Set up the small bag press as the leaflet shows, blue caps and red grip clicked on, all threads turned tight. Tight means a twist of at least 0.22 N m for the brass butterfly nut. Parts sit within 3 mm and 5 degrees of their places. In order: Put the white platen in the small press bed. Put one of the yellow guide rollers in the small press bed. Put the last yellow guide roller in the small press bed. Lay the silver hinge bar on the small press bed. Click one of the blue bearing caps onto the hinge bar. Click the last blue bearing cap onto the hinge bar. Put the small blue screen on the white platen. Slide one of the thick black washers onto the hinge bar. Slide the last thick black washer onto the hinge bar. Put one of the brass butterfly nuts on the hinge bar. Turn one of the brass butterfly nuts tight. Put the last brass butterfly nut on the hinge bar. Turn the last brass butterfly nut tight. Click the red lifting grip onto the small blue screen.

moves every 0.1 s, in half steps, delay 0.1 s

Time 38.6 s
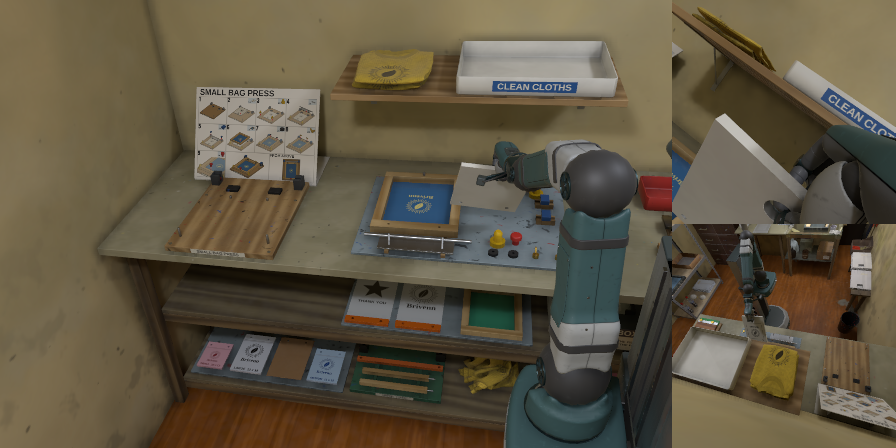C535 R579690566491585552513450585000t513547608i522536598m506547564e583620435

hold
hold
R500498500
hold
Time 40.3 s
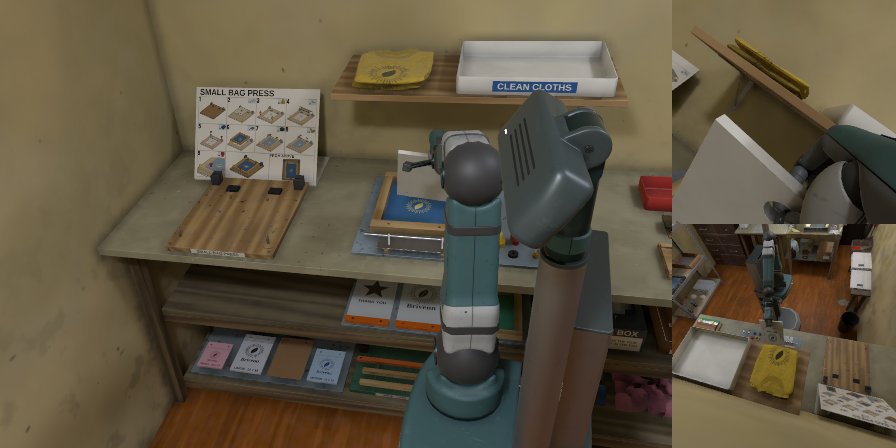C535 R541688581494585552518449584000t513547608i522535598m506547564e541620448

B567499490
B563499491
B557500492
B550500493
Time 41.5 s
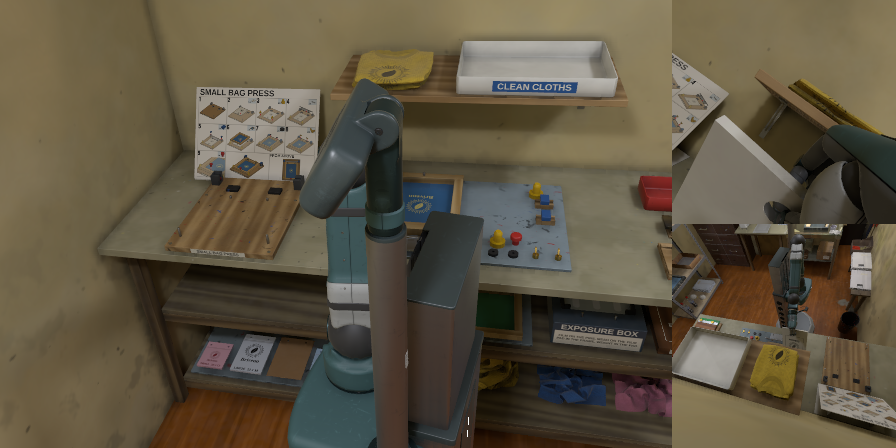C535 R503687598496585553522449583000t513547608i522535598m506547563e493620467

B543500512
B551501514
B558501516
B563501515
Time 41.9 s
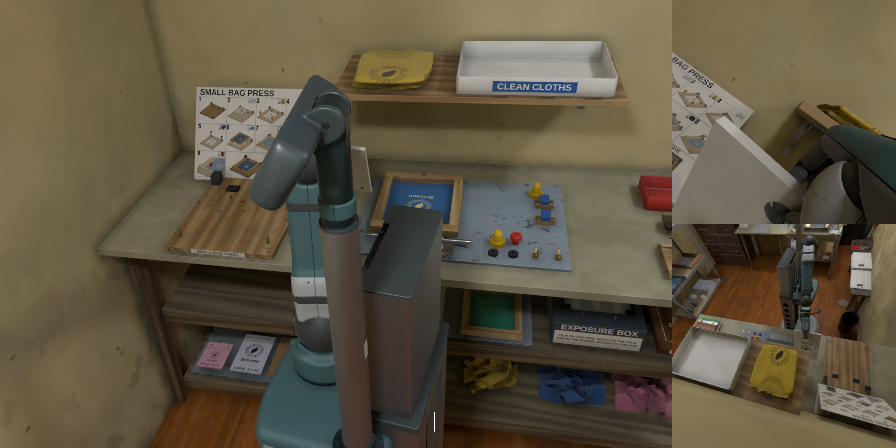C535 R480688604495585552519449584000t513547608i522535598m506547563e477620472

B567501515
B569501517
B570501517
B568501517
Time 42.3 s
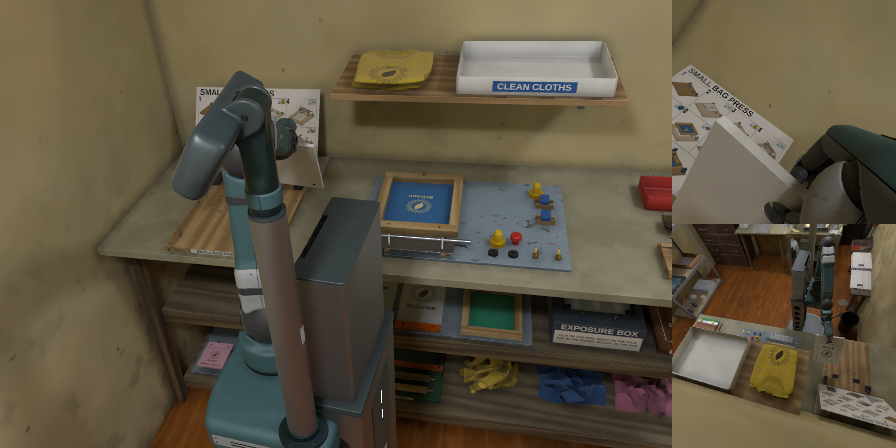C535 R446688613492585552515449585000t513547608i522535598m506547563e450620480

B565501516
B560501515
B553501513
B545501511
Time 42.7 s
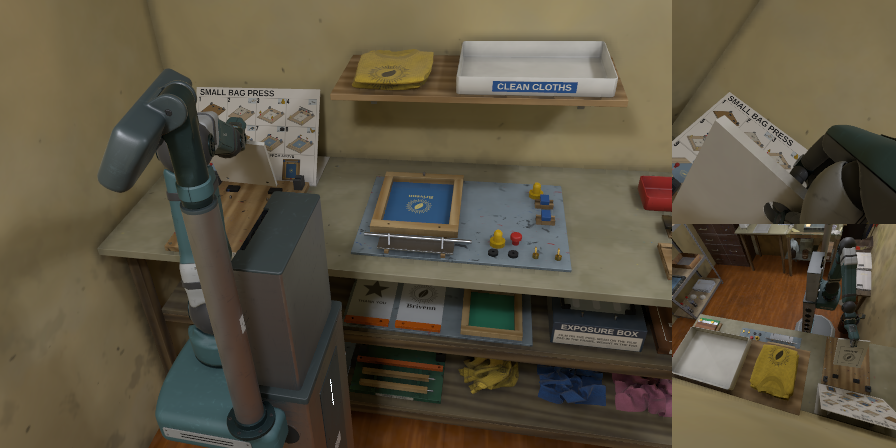C535 R413688619490585552511449586000t513547608i522535598m506547563e423620487

B535500508
B525500505
B514500503
hold
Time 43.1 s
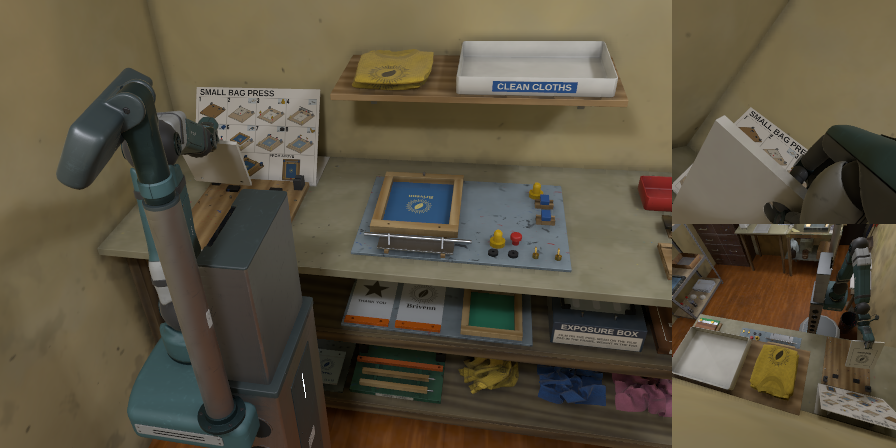C535 R397688622489585551509449586000t513547608i522535598m506547563e407620490

hold
hold
hold
hold
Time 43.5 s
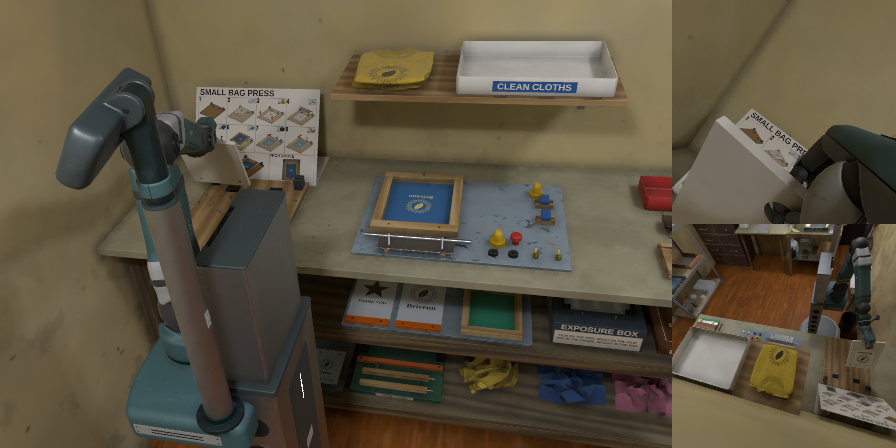C535 R396688622489585551509449586000t513547608i522535598m506547563e406620490

hold
R512506508499502497500
R522514518500502496500
R532522525498504495500
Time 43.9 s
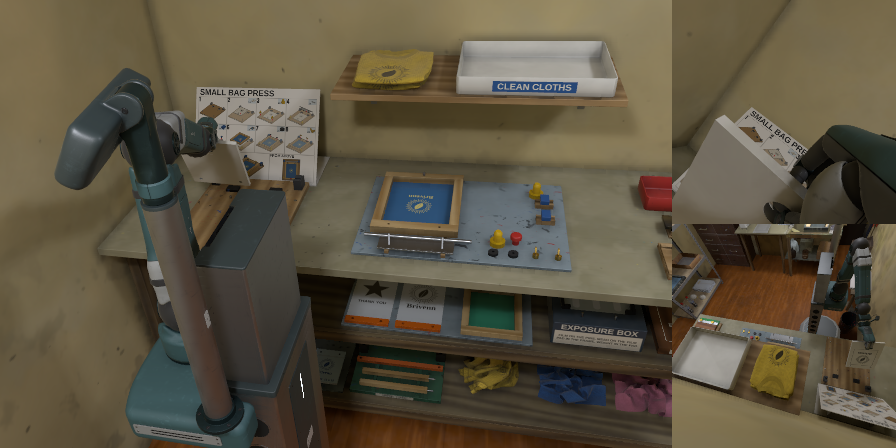C535 R398689623490585551509450586000t513547608i522535598m506547563e406620491

R537524528499504493500
R539526529497504492500
R539528529497504492500
R533532524498504495500
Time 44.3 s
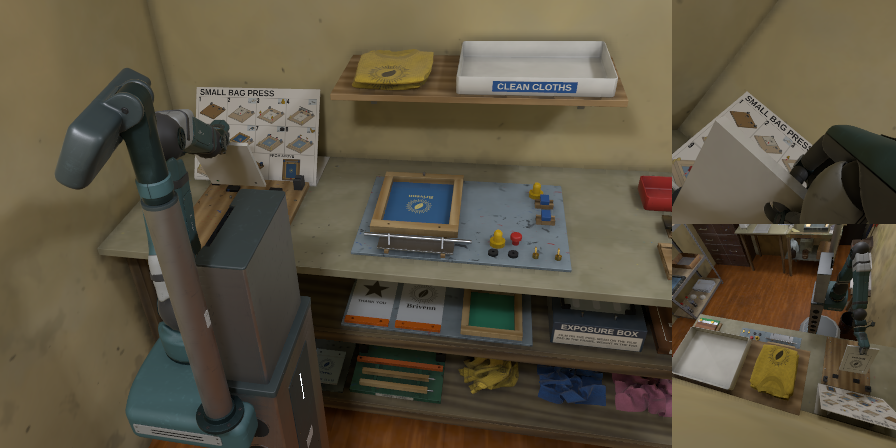C535 R405694629496587550509451587000t513547608i522535598m506547563e407621499

R526536516500502496500
R515532510
R507526504
R503512499
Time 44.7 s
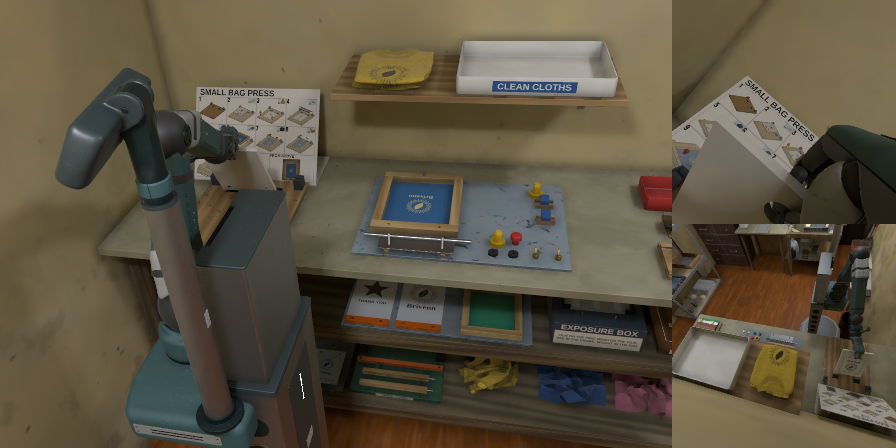C535 R410701632499587549509451587000t513547608i522535598m506547563e408623506

R501504498500500500500
hold
hold
hold
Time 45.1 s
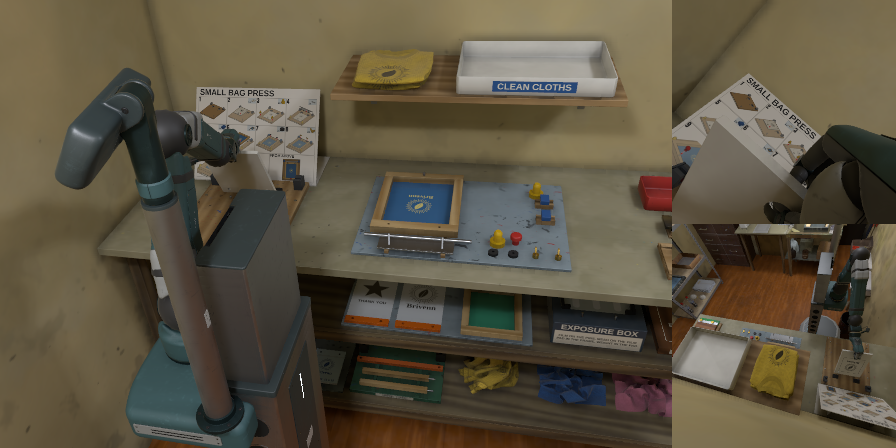C535 R410703632499587549509451587000t514547608i522535598m506547563e408623507

R501510498
R502522496
R499526484499500502500
R494522472496500503500
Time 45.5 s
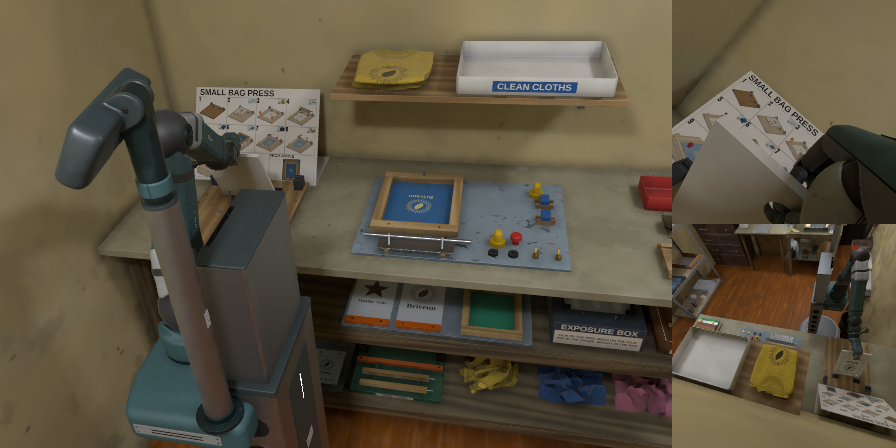C535 R410706632499587549509451587000t513547608i522535598m506547563e408624508

R493522465496500503500
R492524467495500502500
R492526467494500503500
R490526468
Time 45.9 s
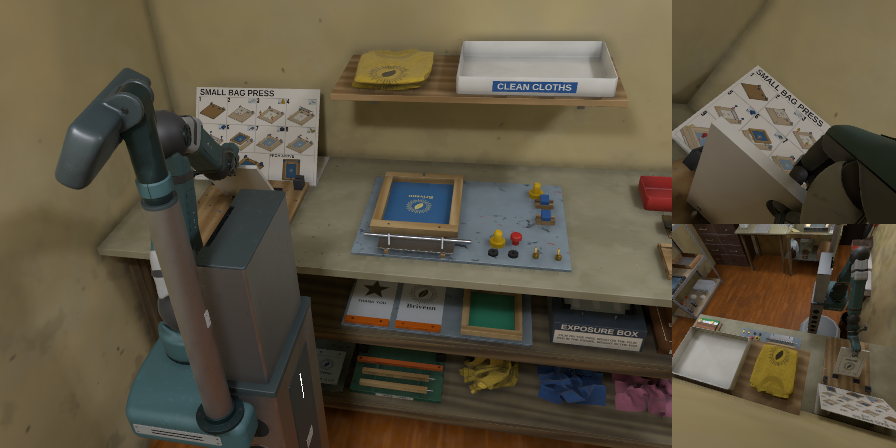C535 R409711625497589546510454588000t513547608i522535598m506546563e408623506

R491528469496500503500
R491528469495500502500
R492530471494500503500
R491532473494500503500
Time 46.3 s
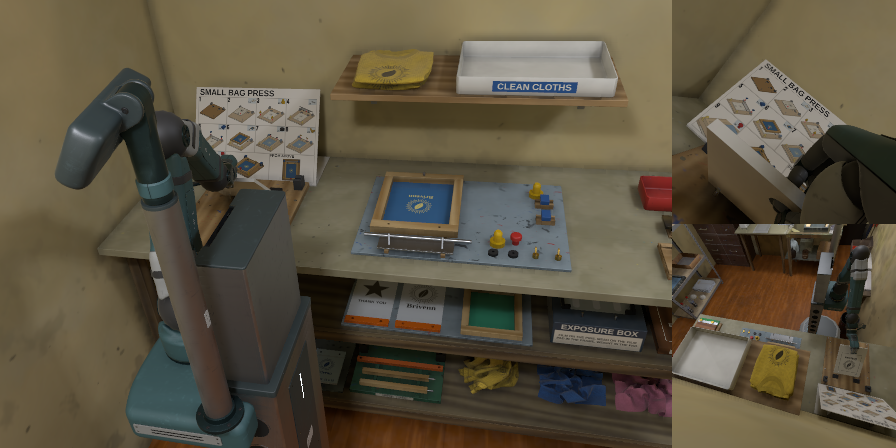C535 R407717618496590544511457589000t513548607i522536598m506546563e407623504

R493528478495500502500t511525475
R495524484495500502500t511525476
R497516489
Rt511524477
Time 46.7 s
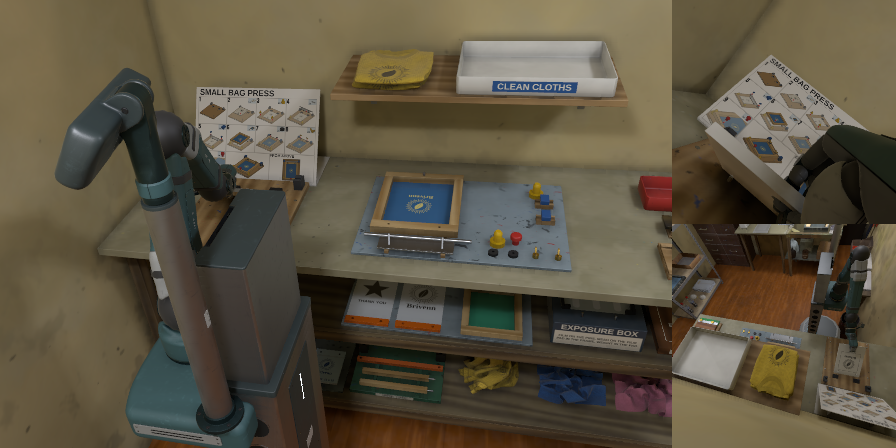C535 R406722614495590543512458590000t512549606i522536598m506546563e407623505

R496504498
hold
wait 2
R497506496490500502500t511521481i502494495m500499501
R496510491487500503500t508508491i499505503m500498504
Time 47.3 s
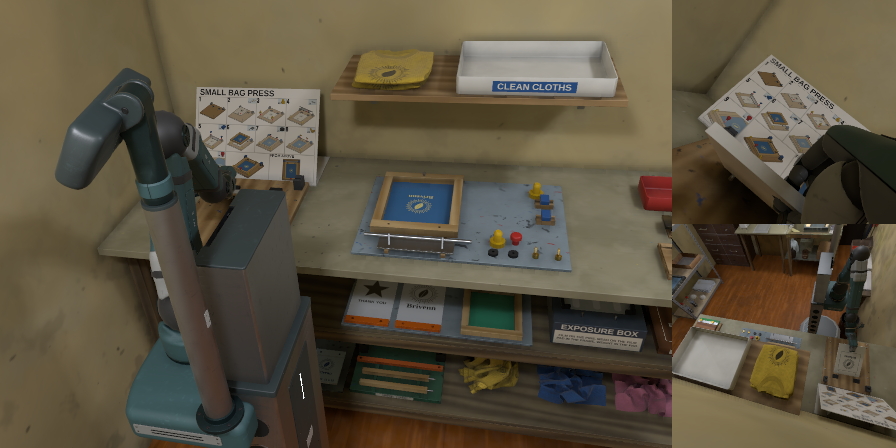C535 R406722614494590543512458590000t512549606i522536598m506546562e407623505

R495512488485500503500t504491500i496519509m500498508
R494508490485500503500t503485500i496524510m500498510
R494506490487502503500t504484500m500498510
R496506491489502503500t507486499m500499506
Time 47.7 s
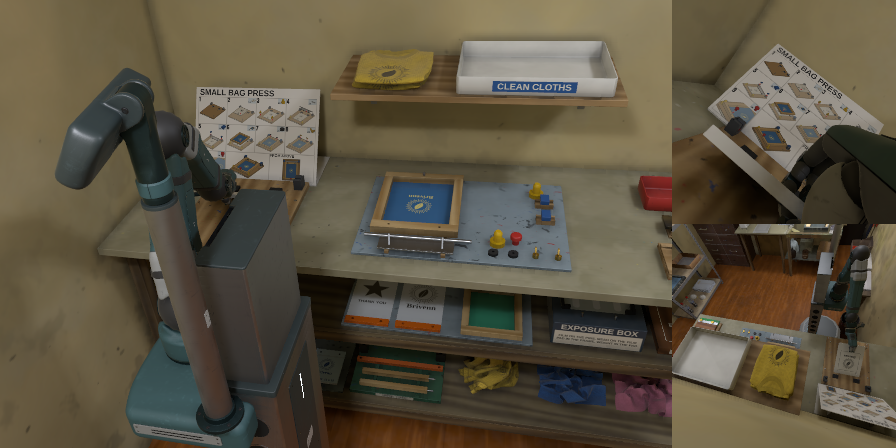C535 R405724611493593536513465593000t512538607i520549603m506544571e407622504

R497506489489502503500t506492499i499506502
R497504489490502502500t505496499
R497506489492502503500t502501500
R498506490492502503500t500504498i500498499m500500499
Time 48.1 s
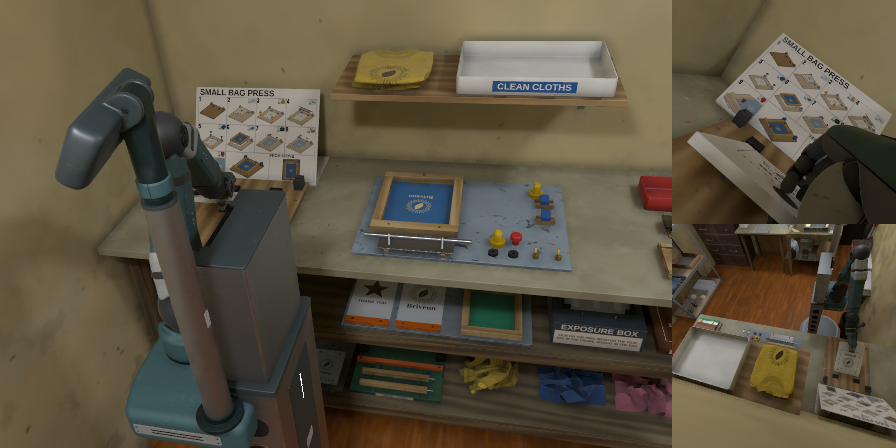C535 R404726609491595530515472595009t519528607i519559606m506544575e407622503

R498508490489502503500t499511495i501492497m500500497
R498506490489502503500t500517492i502487494
R497506489490502502500t501514493i502490496m500500497
R496506491490500502500t501509495i501495499m500500497
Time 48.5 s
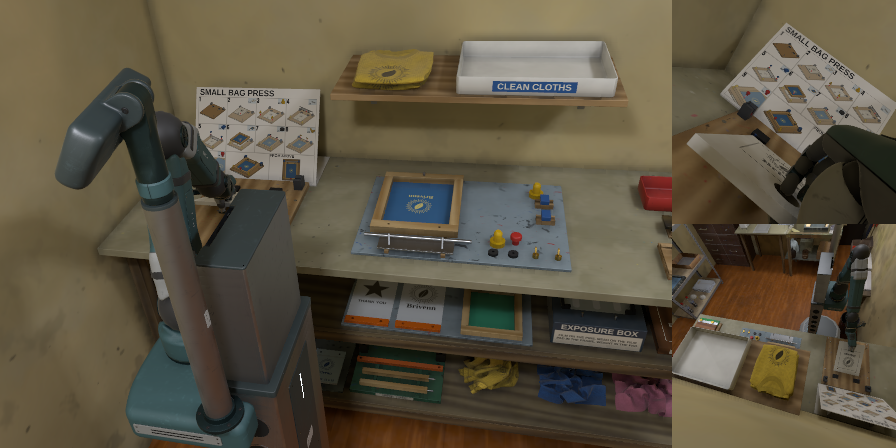C535 R404727607490596524517478596003t518532607i519556604m507544572e407622503

R497506494t501506496i500497501m500500497
Rt500504498i499499503m500500497
Rm500500497
Rt500503498m500500497
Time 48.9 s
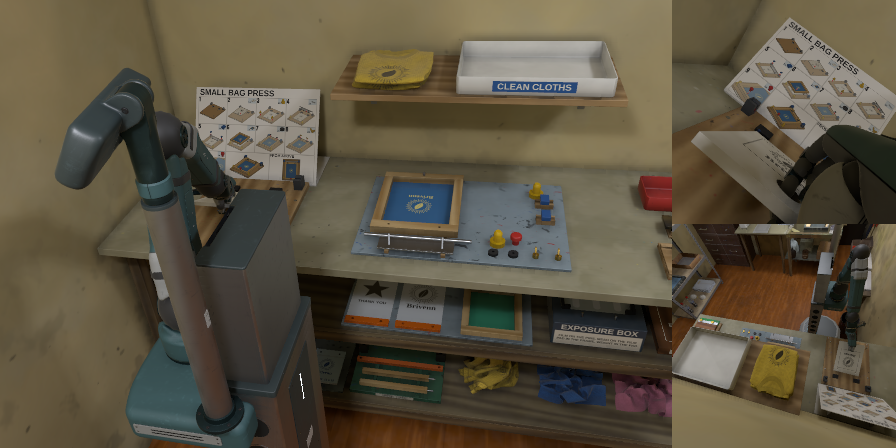C535 R404728606489597522517480597000t517534607i520552603m507544568e407622503

Ri500501503m500500497
Rt501503498m500501498
R500502500i499501503m500500501
R500510500t500502498m500500503
R500518500496498498500
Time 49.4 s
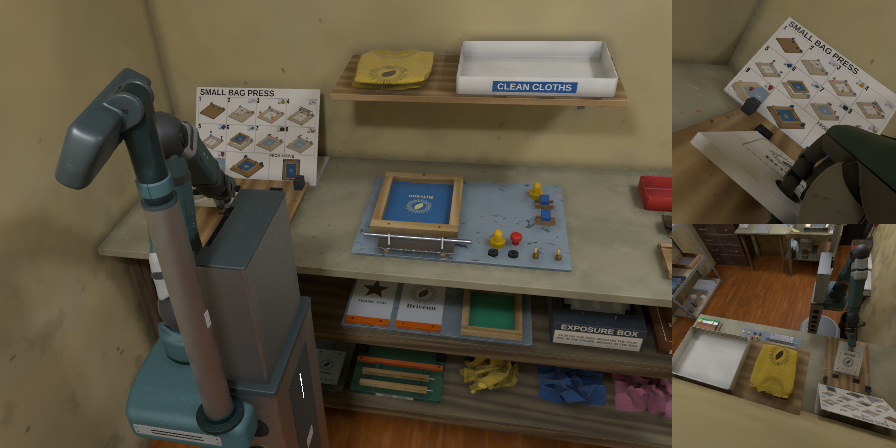C535 R404728606489597522517480597000t517533608i520552605m507544566e407622503

R499522497i499502503m500500503
R498524495496498498500m500500503
R497524492495496497500
R497524489m500500502
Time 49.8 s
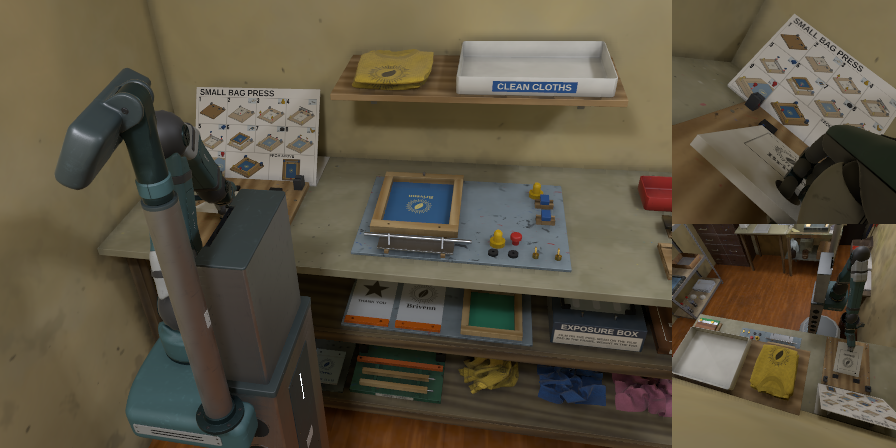C535 R404733605491597522515480597001t517532610i519552605m507544570e407623505

R497524489495498497500
R497522489494498499500m499500502
R496516491494498499500
hold
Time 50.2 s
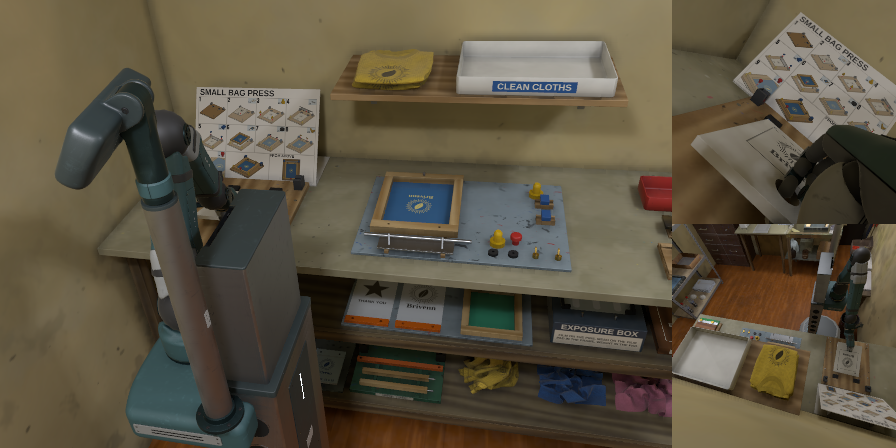C535 R404736604492597522513479597003t517530611i519553605m506544572e407623507

hold
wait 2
R495508497496498500500
R495510497498498499500
R494510499498498499500
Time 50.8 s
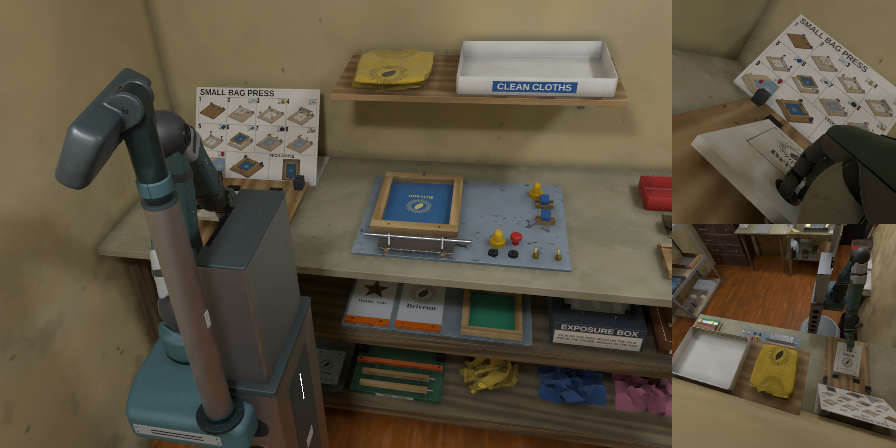C535 R404736603492597524513477597003t517530611i519553605m506544572e407624508

R496508500
R496508500498498499500
R496508500500498500500
R493508501500498500500
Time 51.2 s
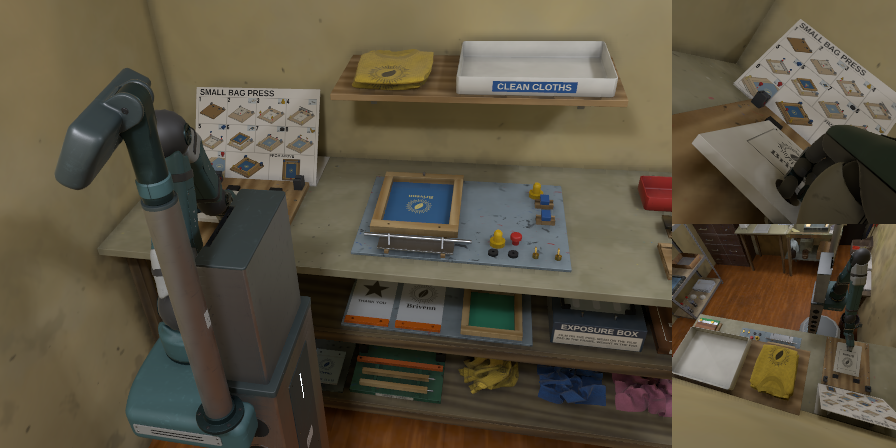C535 R404737603493596527512474596003t517530611i519552605m506544572e407624509

R495506502498498499500
R495506502498498499500
R495506502500498500500
R493506501502498501500
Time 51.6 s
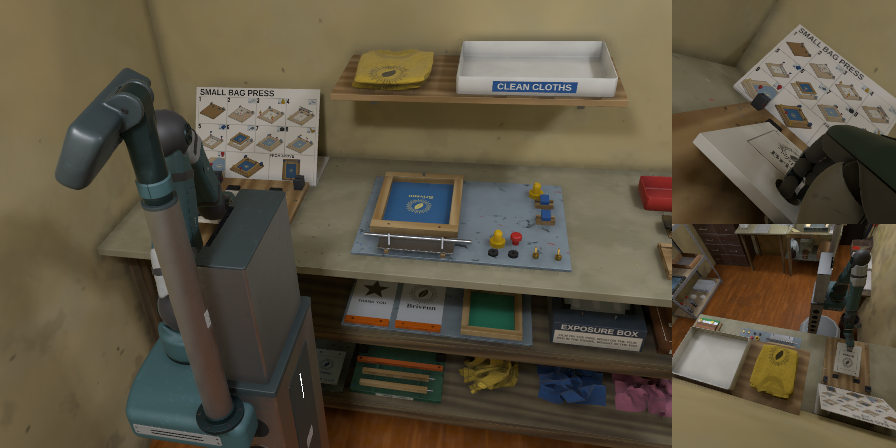C535 R403738604493595530511471595003t518530610i519553605m506544572e407625510

R493506501503498499500
R496506500
Rt501502496i499507501
hold
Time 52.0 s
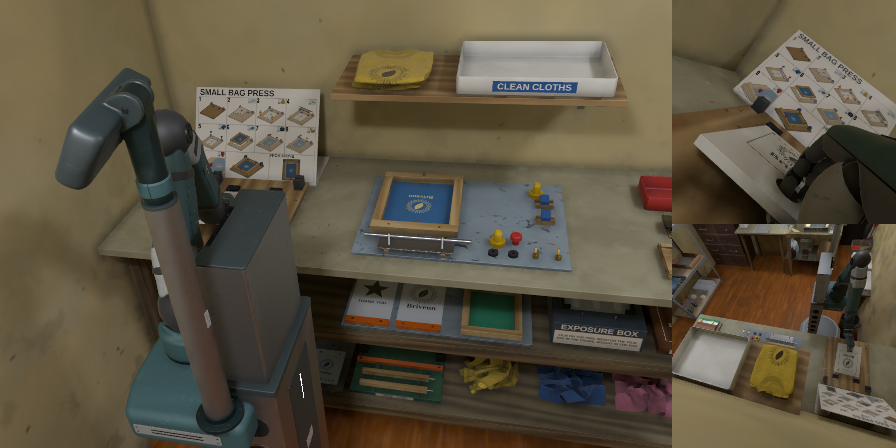C535 R403739604493594533510468594002t517531610i519553606m506544572e407625512

hold
R497500501500500500500t500502498
R498500504
hold
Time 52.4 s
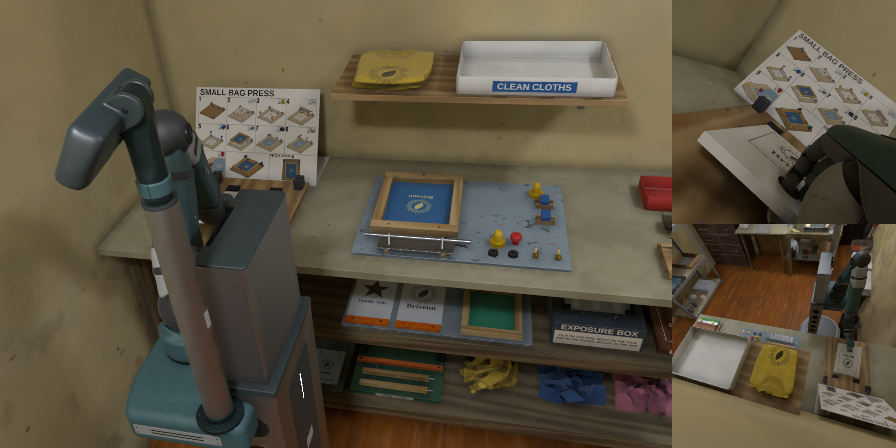C535 R403739604493594533510468594003t518532608i519556605m506544572e407625512

hold
R499500502
R501502503498502504500
R502504501
R502504501498502504500
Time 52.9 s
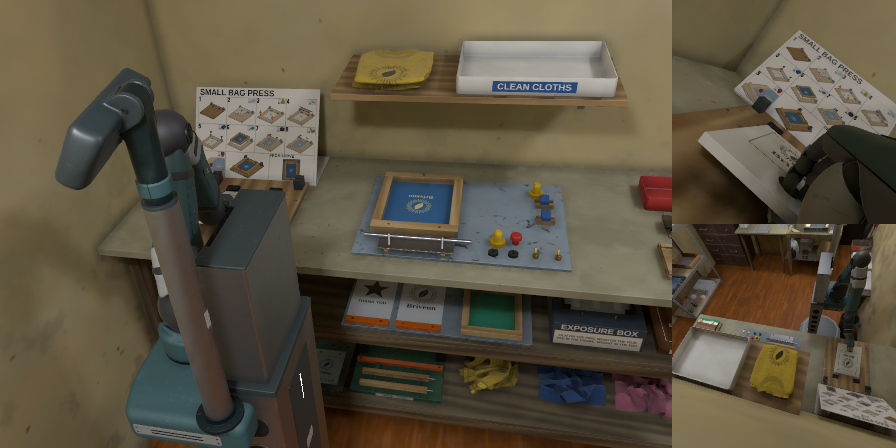C535 R402740604493594533510468594003t517532608i519557605m506544572e407625512

R502504501498502504500
R502502501498504504500
R502502501498504504500
R503504499
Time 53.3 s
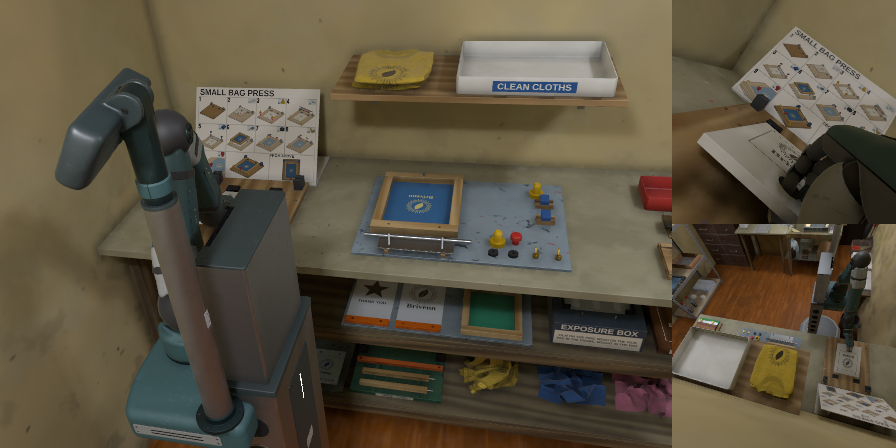C535 R403741603491594533513468594004t517532608i519557605m506544572e407626513

R503504499498502504500
R503504499498504504500
hold
hold
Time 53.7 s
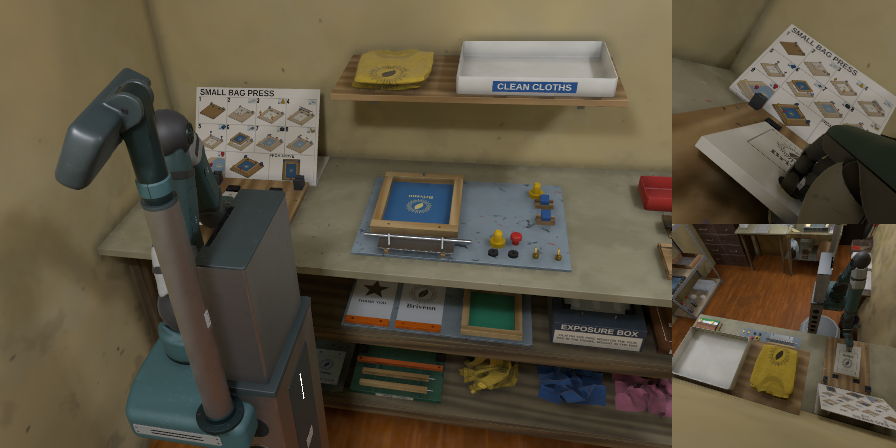C535 R403741603490594533515468594004t516532608i519558606m506544572e407626513

hold
R501506498496500500500t501501498i499503502
R499510497493500501500t501500498i499504502m500500501
R499512497492502503500t501498499i499506502m500500502
R498510495492502503500
